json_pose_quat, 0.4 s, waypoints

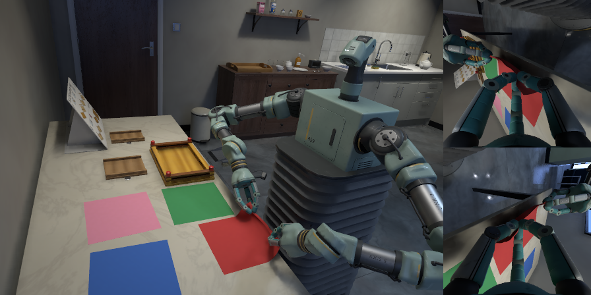R 352 1 51, 3 78 -62, 55 51 66, 0, tips 0 -5 149, 7 6 148, -7 7 149. L 356 156 53, 0 -79 -62, -53 52 -66, 0, tips 0 9 148, 5 -5 149, -6 -5 148. Base. Camera 867 716 693, -42 -80 -43, -90 42 9
{"right": {"position": [0.352, 0.001, 0.051], "rotation": [0.112, -0.266, -0.861, -0.420], "gripper": 0.000, "thumb": [0.000, -0.005, 0.149], "index": [0.007, 0.006, 0.148], "middle": [-0.007, 0.007, 0.149]}, "left": {"position": [0.356, 0.156, 0.053], "rotation": [0.122, 0.249, -0.865, 0.419], "gripper": 0.000, "thumb": [0.000, 0.009, 0.148], "index": [0.005, -0.005, 0.149], "middle": [-0.006, -0.005, 0.148]}, "base": [0.000, 0.000, 0.000]}

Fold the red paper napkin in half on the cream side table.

{"right": {"position": [0.402, 0.001, 0.091], "rotation": [0.322, -0.407, -0.758, -0.396], "thumb": [0.000, 0.005, 0.144], "index": [-0.002, -0.001, 0.143], "middle": [0.003, -0.002, 0.142]}, "left": {"position": [0.406, 0.153, 0.092], "rotation": [0.334, 0.389, -0.764, 0.392], "gripper": 0.001, "thumb": [0.000, -0.003, 0.143], "index": [-0.005, 0.003, 0.141], "middle": [0.005, 0.002, 0.142]}}
